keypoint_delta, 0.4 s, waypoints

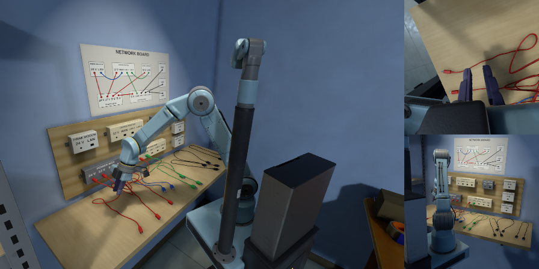R -310 500 612, -28 91 -32, -76 0 65, 19. Base. Camera 1496, 2 36 93, 100 -6 0

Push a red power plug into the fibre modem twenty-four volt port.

R528523483567500498548500454 B500500500
